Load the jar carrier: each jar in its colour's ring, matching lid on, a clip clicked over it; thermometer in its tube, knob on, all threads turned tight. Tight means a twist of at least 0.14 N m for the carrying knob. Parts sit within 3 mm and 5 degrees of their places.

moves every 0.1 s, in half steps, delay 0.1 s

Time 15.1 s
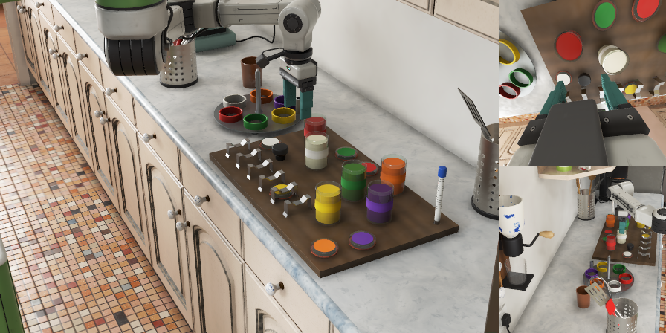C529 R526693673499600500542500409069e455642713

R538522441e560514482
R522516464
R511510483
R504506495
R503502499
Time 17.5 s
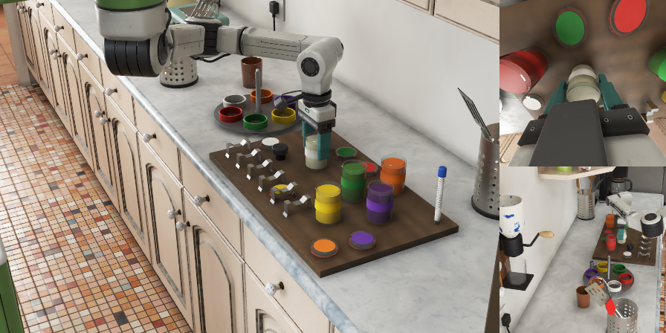C529 R535713660500600500541500409056e467654708

R500498500500500500490
R500498500500500500490
R498494499500500500490
R496474500e499480506
R488452505500502500500e492468512
R463442522500506500500e462466519
R435448537500510500500e428470525
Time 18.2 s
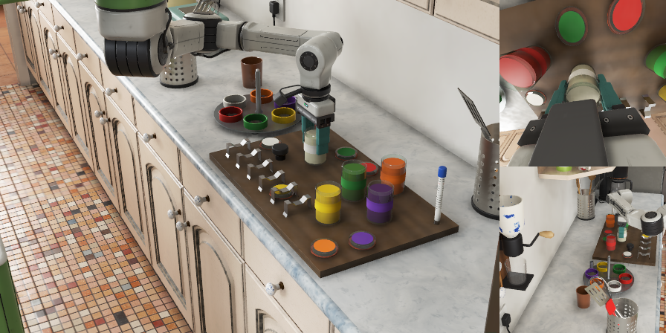C529 R533708660500600500541500409056e467651709

R415466550500512500500e401478525
R410488556500514500500e387490518
R416500568500514500500e384490510
R426502578500514500500
R437502587501514503500
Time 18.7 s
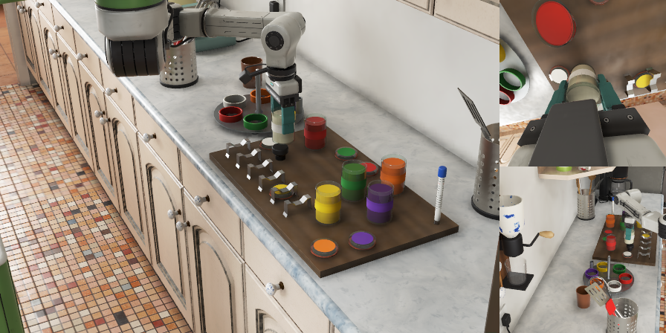C529 R513702674501600500531500405056e441646714

R447502594501514503500
R457502601500514500500e425484490
R464502605500514500500e440482491
R469500605502516501500
R471502606502516501500
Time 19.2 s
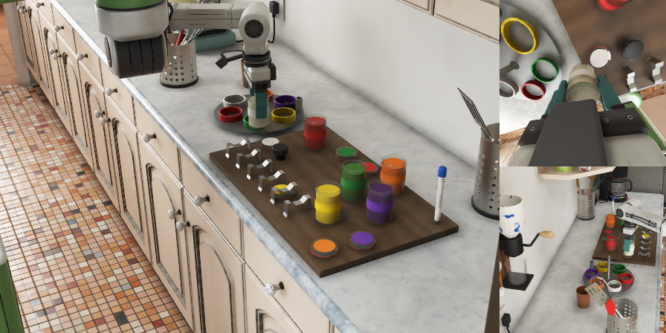C529 R500703700500600500518500402056e418643713

R469502605501514498500
R469502605501514498500e474488494
R471500604502514501500
R471500606502514501500
R471504604500514500500
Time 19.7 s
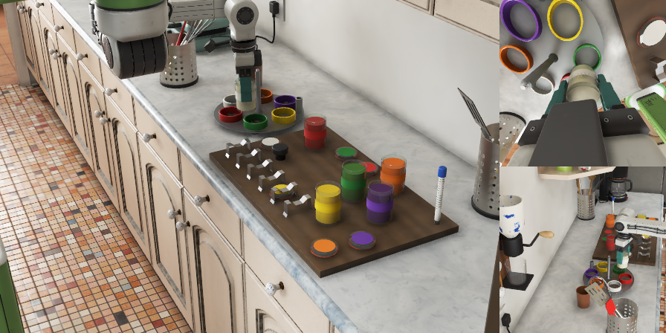C529 R492704728500600500504500400056e411640711

R470506601500512500500
R476506586502510501500e513496504
R480506568503508499500e513498504
R490506544503506499500e512502503
R497508521e506504501
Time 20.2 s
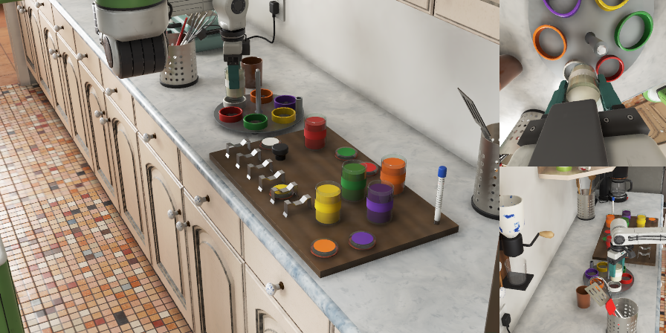C529 R485705753500600500494500400056e413641712

R499504506e504498502
hold
hold
hold
hold
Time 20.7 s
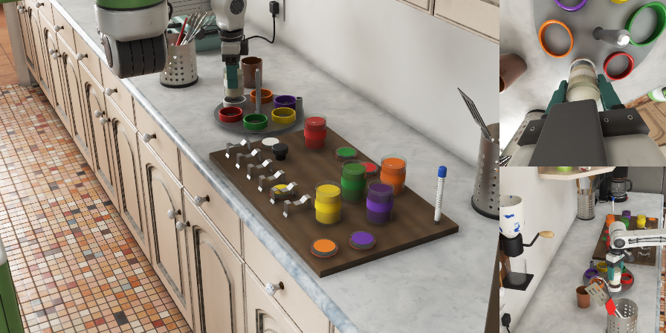C529 R485707756501600501493501400056e414641712

R500510500499500502500
R503522499
R503530499
R500528500500500500500
R500522500
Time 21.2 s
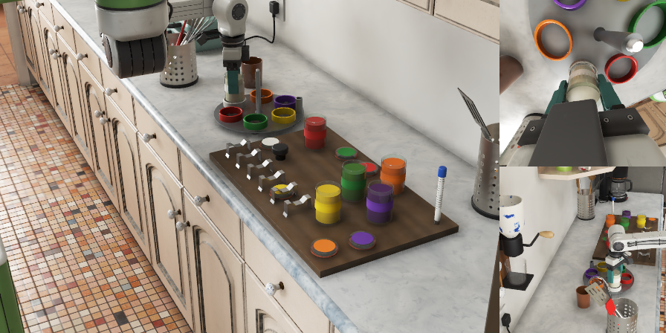C529 R485712756500600500493500400056e415643712

R500514500
hold
hold
R498500499500500500513
hold
hold
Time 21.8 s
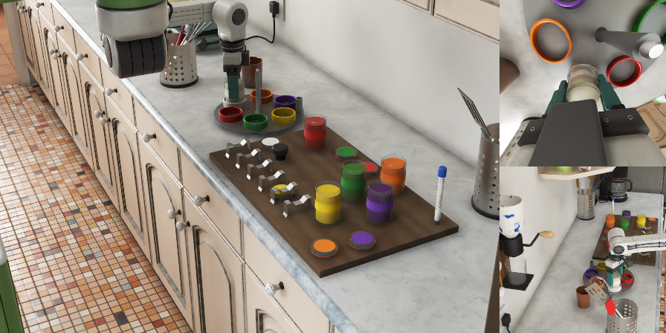C529 R485715756500600500493500400056e416645712

R500500500
hold
hold
R500496500
R500474500
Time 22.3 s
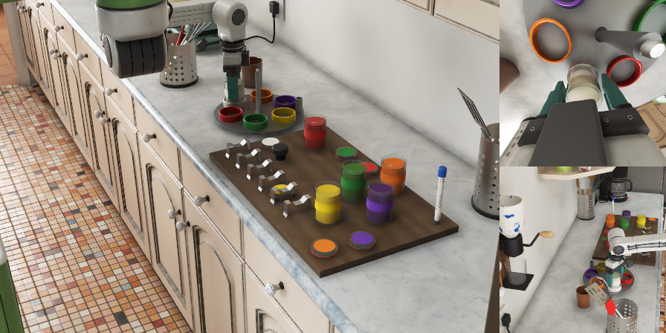C529 R485715756500600500493500400069e416645712

R501444498
R502414496e494470504
R504400491e498478504
R516398477e505492503
R530408457e512496503
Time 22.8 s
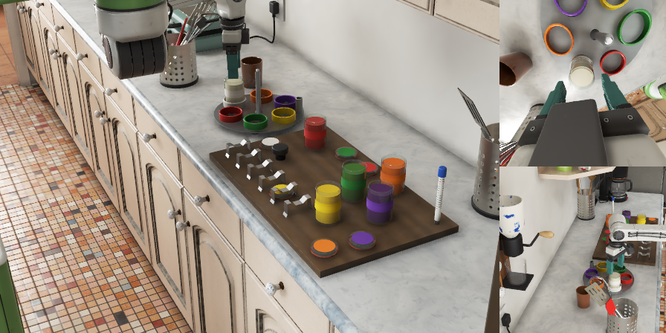C529 R486695754500600500493500400069e414640712

R547444436e524506505
R561480421e530510506
R568506411e532506507
R567514408e539504508
R567516408e541506507
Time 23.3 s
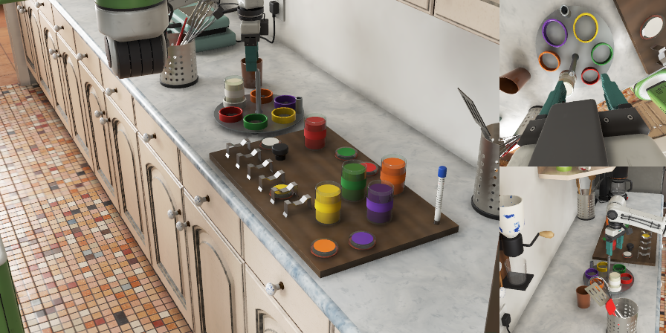C529 R500687735500600500493500400069e420641713

R567518408
R566518410
R566516410
R566516410e566512501
R567516408e574510498
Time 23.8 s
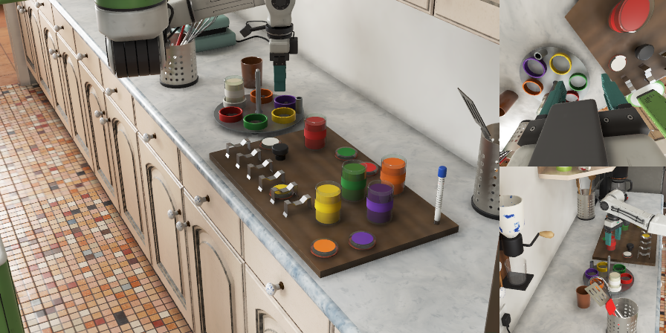C529 R517691711500600500493500400069e434645715

R566516410e576512495
R564518411e578512491
R555520424
R545520440
R527516462
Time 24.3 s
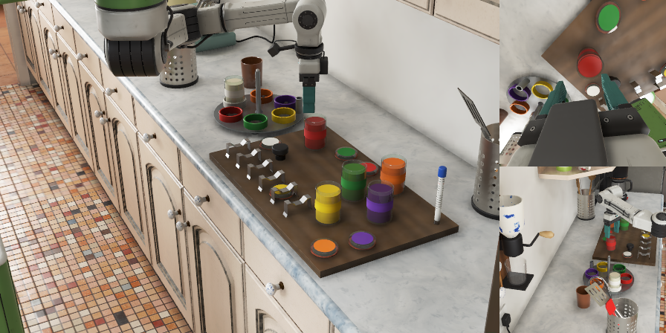C529 R534696688500600500493500400069e454648713

R513512482
R504508495
hold
hold
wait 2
R497522501
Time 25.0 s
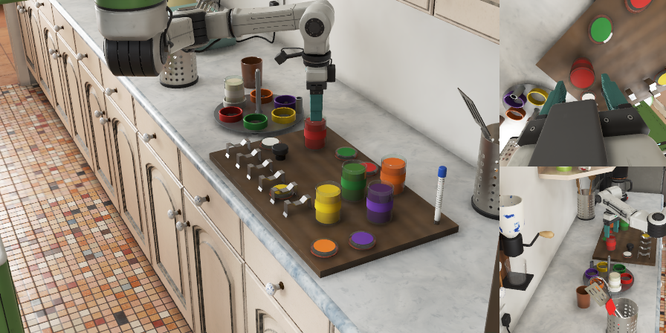C529 R536699685500600500493500400069e459650711

R496546503
R497558501
R499556502
R500544500e495518496
R500524500
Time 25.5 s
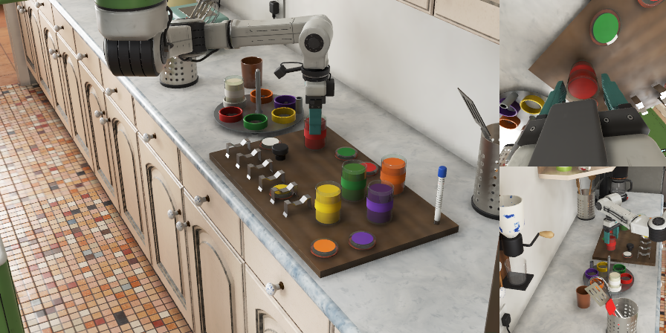C529 R536710685500600500492500400069e457656710

R498508499
hold
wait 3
R500500500500500500460
R500500500500500500460
R500500500500500500460
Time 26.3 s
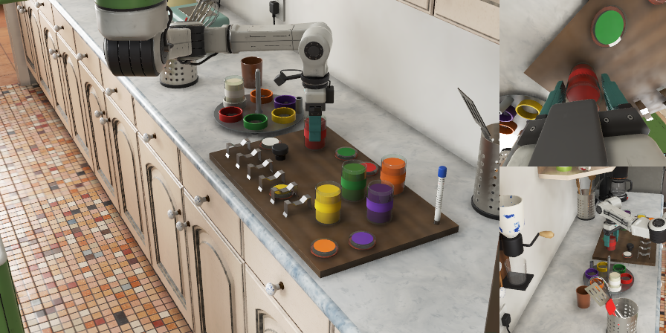C529 R536713685500600500493500400069e457657710

R501498498500500500460
R500498500500500500460
R500498500500500500490
R493490505500498500490
R481474515500496500490
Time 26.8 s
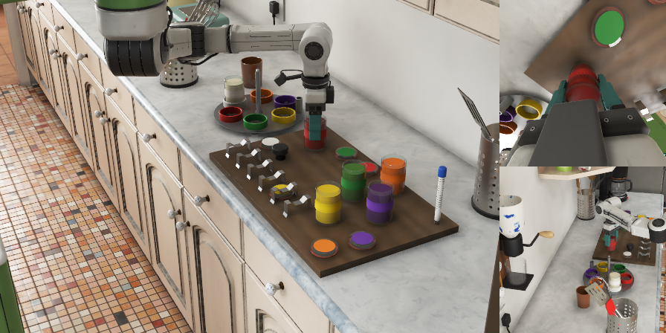C529 R536713685500600500493500400056e457657710

R461464534500488500500
R437468556500476500500
R421478570500468500500e408490511
R417486575500464500500e404494504
R417492575500462500500e407494499
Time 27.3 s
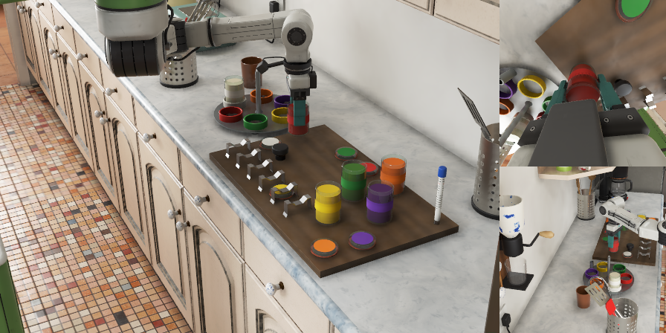C529 R524707696500600500509500400056e443655712

R418494571500462500500
R418494571500462500500
R418494571500462500500
R417496573502462501500
R417496575501462503500e436494484
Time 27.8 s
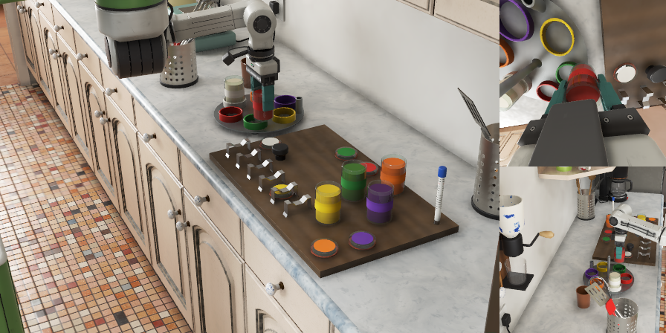C529 R502706716501600500542500409056e419655710

R423498571500466500500e443488485
R433500561500474500500
R451502541500482500500
R472504524
R488504510
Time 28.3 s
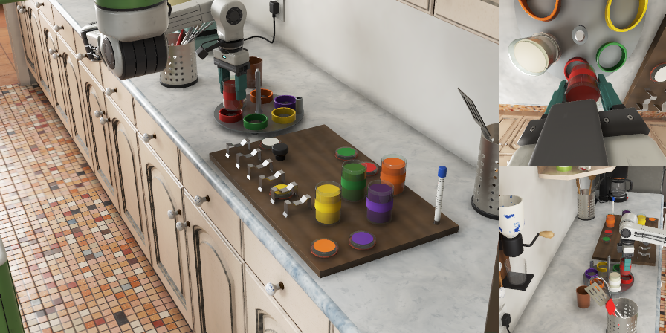C529 R483706733500600500566500424056e405654706

R496502503502498501500
hold
R500498500500500500500
hold
hold
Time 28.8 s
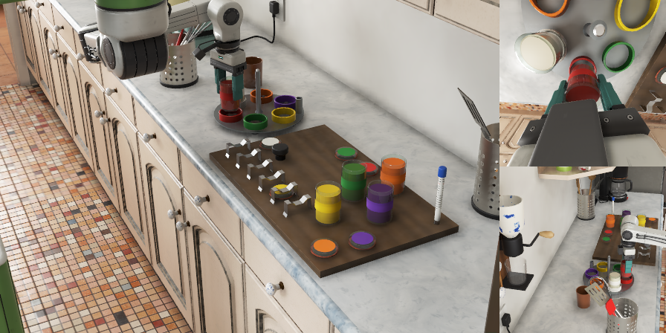C529 R482707734500600500567500426056e404654706

hold
R500510500
R500522500
R500530500
R500528500
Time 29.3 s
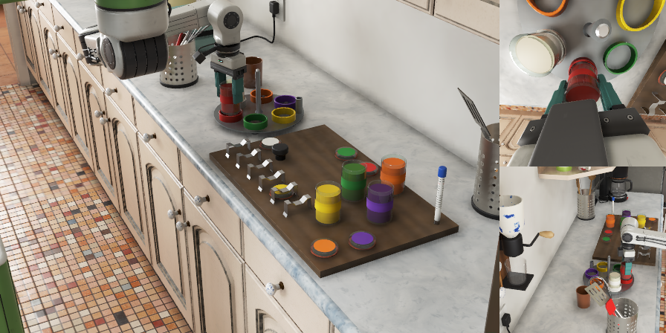C529 R482710734500600500567500425056e405656705

R501522498
R501512498
R500504500
hold
hold
R500500500500500500513
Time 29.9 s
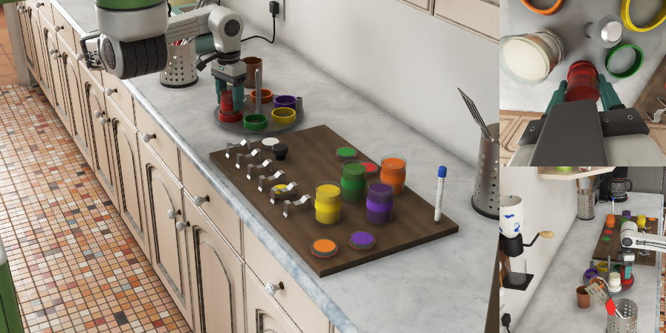C529 R482714734500600500567500425056e405659704

hold
hold
hold
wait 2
R498496499
R498476499
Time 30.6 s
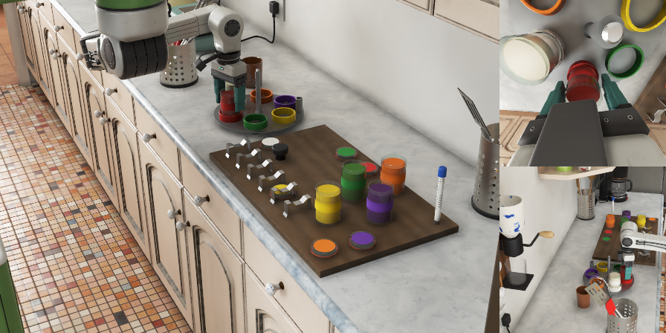C529 R482715734500600500567500425069e405659704

R501450498
R505422494e502456514
R510406489e505446518
R521406475e513444520
R537420456e523436522
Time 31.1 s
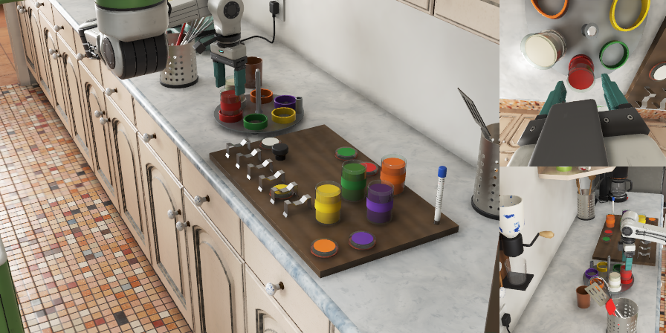C529 R483699733500600500567500425069e405651707

R555450438e536450522
R566480425e548482519
R573498420e558504517
R572504422e564510516
R570508421e569508514
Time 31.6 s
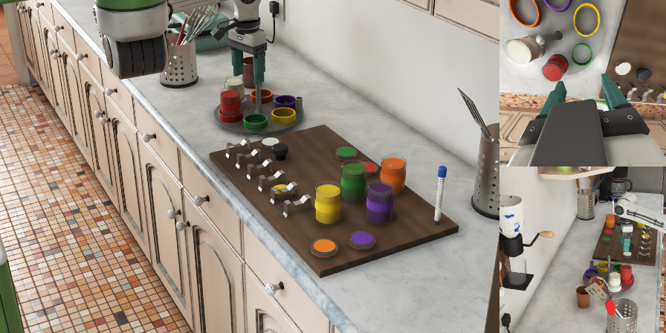C529 R497688717500600500567501425069e416642712

R571508419e574508512
R571506419e578508509
R571506419e584506506
R571506419
R571508419
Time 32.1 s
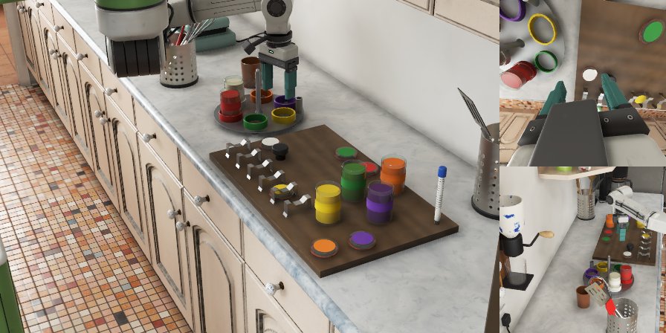C529 R516690695500600500567501426069e437643715

R570508421
R570506421e594504486
R571506419e594498481
R571506419
R570506421
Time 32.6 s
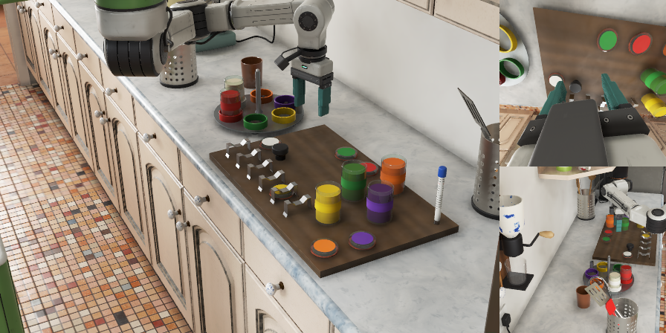C529 R535692673499600500567501425069e463645711

R570506421
R571506419e590500457
R571506419e588496452
R570506421e583494449
R570508421
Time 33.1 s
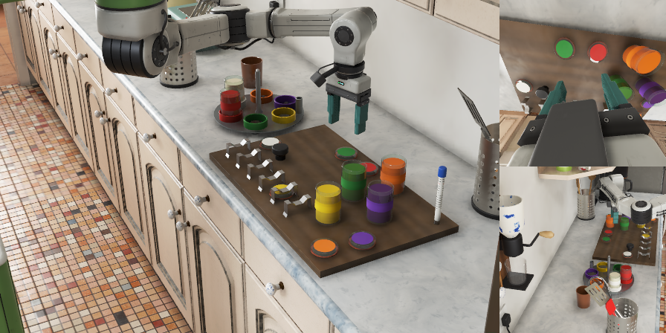C529 R554694652499600500567501425069e488645700

R570508421
R569508422
R558510435
R545512449e543498452
R527512468e522500473
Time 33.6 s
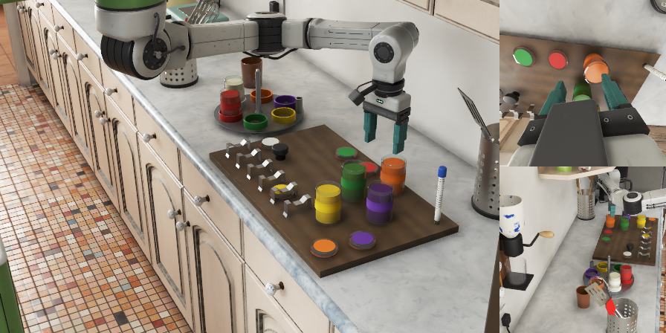C529 R571696632499600501567501426069e508645683

R512510486e508504488
R504506497e501502498
hold
hold
hold
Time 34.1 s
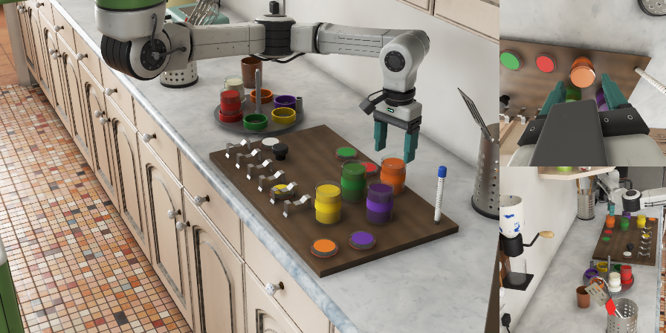C529 R575699627500600500567501425069e511645679

hold
R498522499498500499500
R498546499
R499560502
R500558500
R500542500
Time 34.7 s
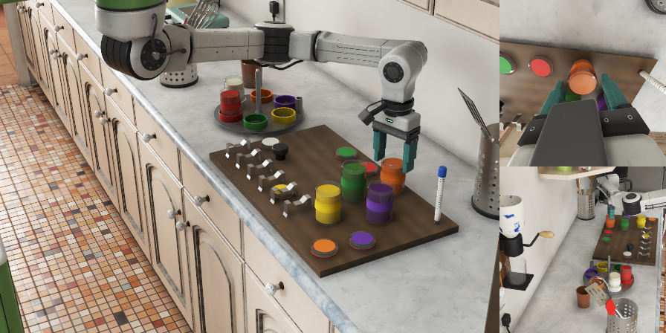C529 R575707627500600500567500425069e510650679

R500522500
R500508500
hold
hold
hold
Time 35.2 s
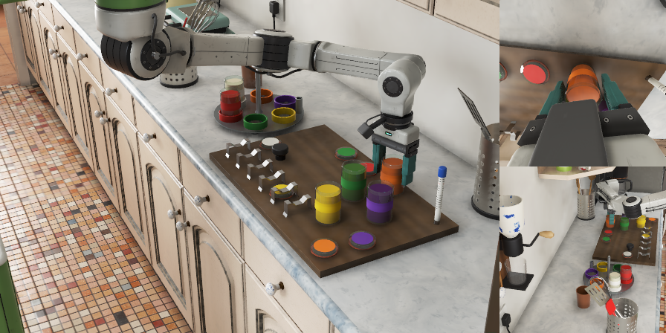C529 R575713627500600500567500425069e509654678

hold
R500500500500500500460
R500500500500500500460
R500500500500500500460
R500498500500500500460
R500498500500500500460
R498498499500500500490
R497494501500500500490e500490504
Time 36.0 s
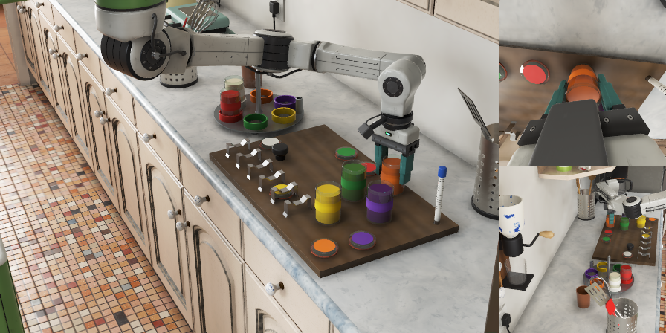C529 R575713627500600500567500425056e509654678

R493476510500500500490
R489458523
R473454551
R457462579
R450474598e430488570
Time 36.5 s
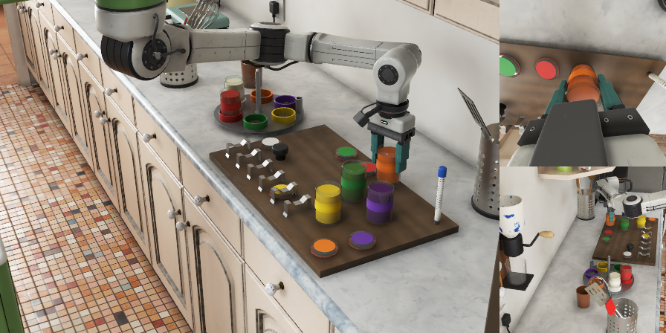C529 R572707633500600500567500425056e506650683

R449484600e428488565
R447490599e424494559
R445494598e424500552
R447496599e421496548
R447496599e421492544
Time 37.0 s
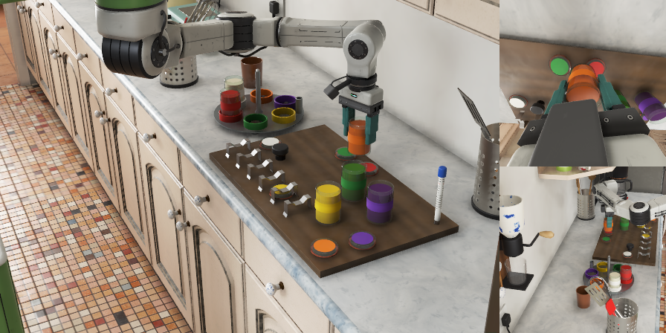C529 R558703659500600499567499425056e486649700

R447494599
R447494599
R447492599
R447494599e426490524
R447494599e430488519
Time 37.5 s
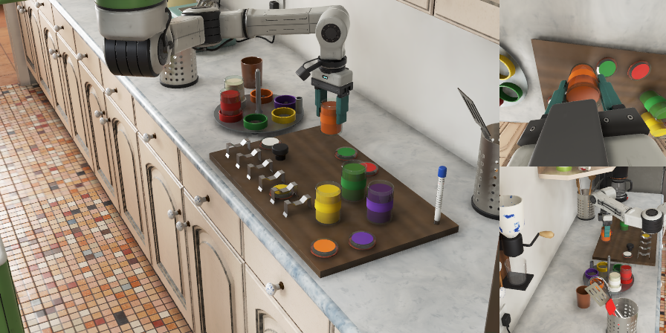C529 R545702686500600499567499425056e465648710

R446494601502500501500e435490515
R447492599e438488512
R447494599e442488509
R447494599e450490507
R447494599e455490505
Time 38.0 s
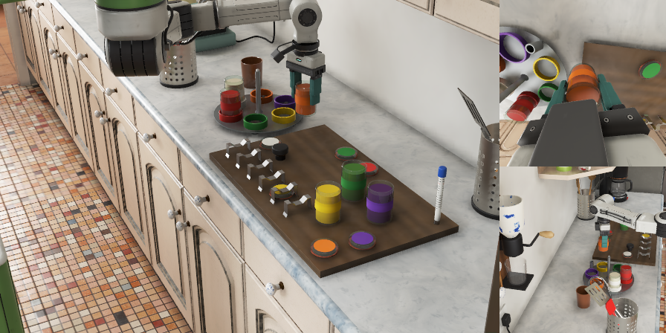C529 R531701713500600500567500425056e448645714

R447494599e461490503
R447494599e463488502
R447494599e472488502
R447496599e479490501
R447502599e488492501
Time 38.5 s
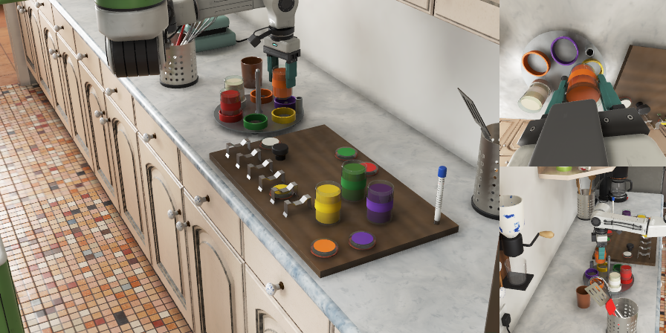C529 R517700740500600500567500425056e438643715

R449508595e496496500
R457518579e503504499
R469526558e507506499
R484526532
R494518513
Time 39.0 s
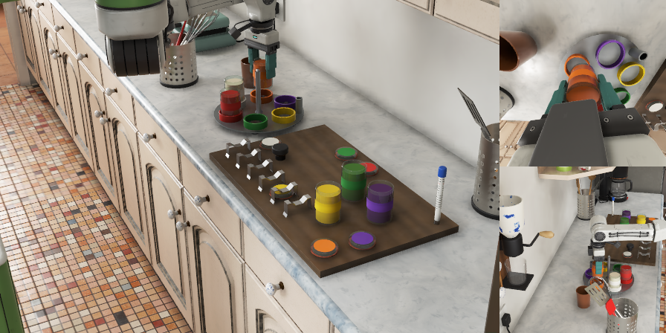C529 R505704762500600499567499425056e437643715

R499508502
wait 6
R500496500
hold
hold
hold
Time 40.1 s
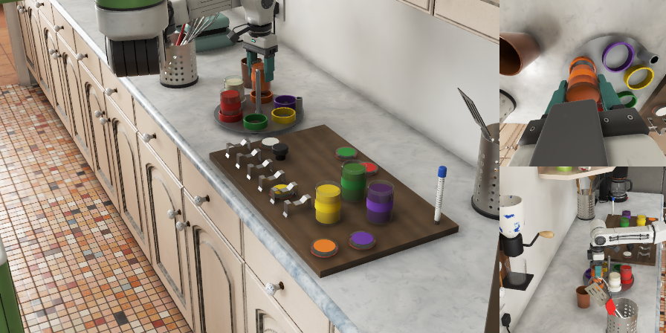C529 R504707764500600500567500425056e438644715

R501510498
R501524498
R500530500
R498528499
R499522497
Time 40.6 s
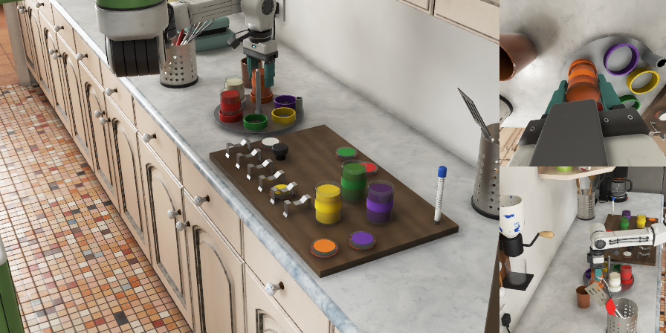C529 R504712764500600500567500425056e438646714

R500514500
hold
R500500500
hold
hold
R501500498500500500513
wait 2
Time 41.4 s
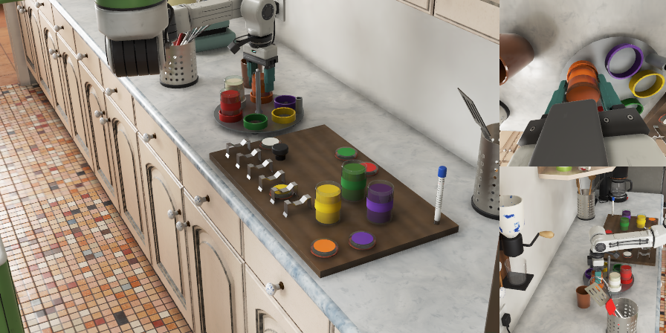C529 R504714764500600500567500425056e439648714

hold
hold
hold
R500486500
R500464500
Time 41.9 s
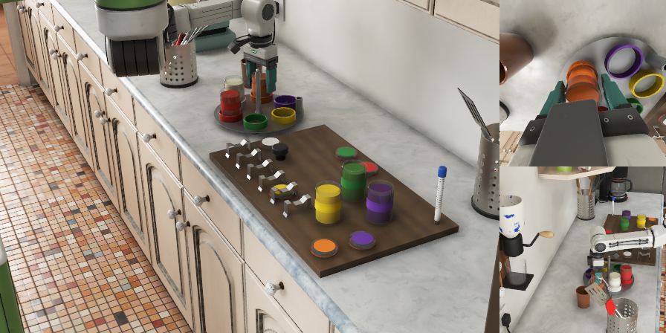C529 R504714764500600500567500425069e439648714

R498434499
R500408496
R504398487e495464506
R512398470e496480503
R518418449e497498501
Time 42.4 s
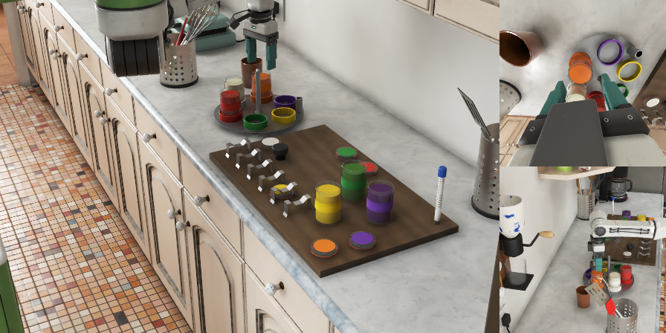C529 R505694762500600500567500425069e437641715

R526448424e494508499
R534478408e492508498
R538496400e494500499
R537506398e500498500
R538510396e509502500
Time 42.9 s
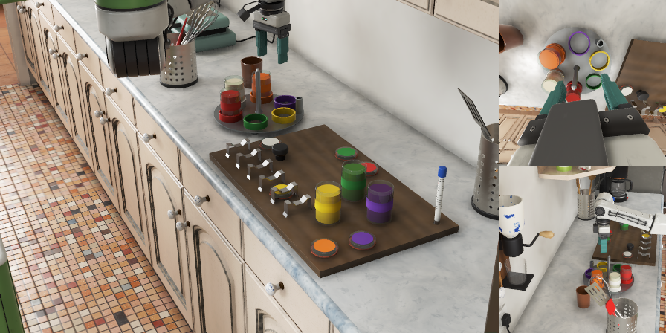C529 R513684740500600501567500425069e435641715

R538510396e520500501
R538510396e524500501
R538508396e529496501
R537508398500500500500e538502499
R537508398e544510497
